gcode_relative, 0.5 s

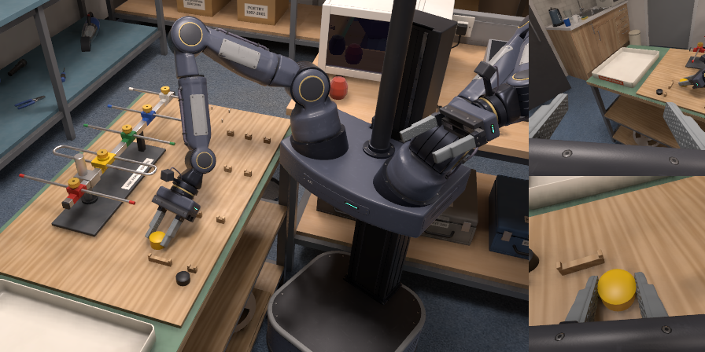R 570 -244 34, 80 14 -58, 17 -99 0, 40. L 295 256 421, 84 -44 -31, -52 -81 -27, 110. Base. Camera 1077 577 972, -58 -53 -62, -68 73 1

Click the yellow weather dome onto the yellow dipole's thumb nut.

T1 G91 G1 X-1.2 Y-5.0 Z91.1 A0.0 B0.0 C-1.0 S30.3
T2 G91 G1 X0.3 Y0.0 Z-0.1
